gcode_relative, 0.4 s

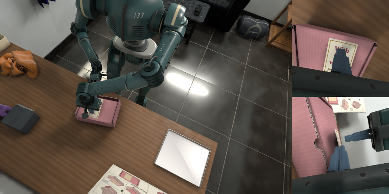R 395 -73 101, 91 40 -12, 13 0 99, 0. L 480 -43 117, 1 -1 -100, 16 -99 1, 0. Base. Camera 770 269 974, -49 -7 -87, -33 94 11

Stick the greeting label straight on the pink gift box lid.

T1 G91 G1 X0.0 Y0.0 Z0.0 A0.0 B0.0 C0.0 S0.0
T2 G91 G1 X5.9 Y-0.9 Z-24.2
